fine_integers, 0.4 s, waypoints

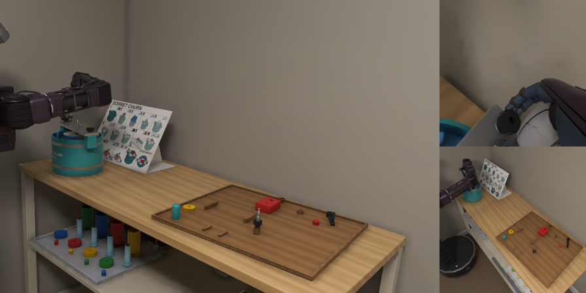R 495 145 207, 0 0 -100, 14 99 0, 36, tips 13 16 104, 21 64 106, 6 65 106, -8 34 55, -18 33 50. Base. Camera -712 -1384 547, 83 51 -22, 53 -84 7
49494,14517,20749,-2241,-31319,-28,3563,1323,1632,10443,2056,6372,10573,601,6539,10573,-813,3379,5523,-1792,3259,4989,0,0,0

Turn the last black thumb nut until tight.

50653,16236,20693,-2295,-31333,-12,3365,1294,1600,10442,2009,6267,10541,501,6139,10473,-814,3378,5533,-1772,3261,4995,2,-1,-1
